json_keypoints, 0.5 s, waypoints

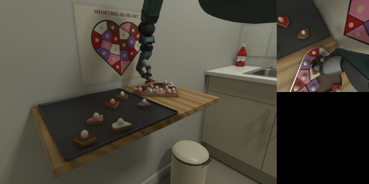R 515 -172 68, -59 -14 -80, 77 19 -60, 0, tips 48 37 121, 20 43 118, 5 40 64. Base. Camera 26 406 234, 68 -68 -30, -71 -71 -1
{"arm": {"points": [586.0, -154.6, 163.5, 507.7, -173.5, 74.0, 523.2, -169.7, 61.9], "thumb": [47.7, 37.2, 121.0], "index": [20.3, 43.3, 118.1], "middle": [5.1, 40.0, 64.3]}, "base": [0.0, 0.0, 0.000]}

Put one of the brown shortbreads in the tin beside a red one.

{"arm": {"points": [596.1, -197.6, 163.5, 551.9, -264.3, 73.5, 560.8, -251.0, 61.5], "thumb": [45.1, 38.8, 121.2], "index": [20.2, 42.5, 117.7], "middle": [5.1, 40.1, 64.3]}, "base": [0.2, 0.0, 0.000]}
